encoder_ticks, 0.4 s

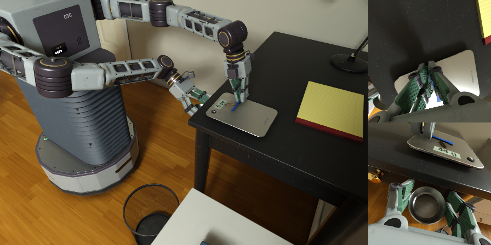R joints 88 3 -104 79 -148 70 -85, 711 130 705, 83 1 -56, 1 -100 -1, 77. L joints 93 12 -86 34 79 -80 111, 846 190 789, 30 4 -95, 95 -2 30, 7. Torso joints 84. Camera 1074 -563 1335, -40 62 -67, 84 55 1
3049,2079,861,2947,360,2847,1085,77,3110,2187,1066,2438,2952,1143,3316,7,84

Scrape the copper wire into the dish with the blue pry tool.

3050,2079,861,2947,361,2847,1085,68,3104,2244,1090,2515,2982,1043,3334,8,84
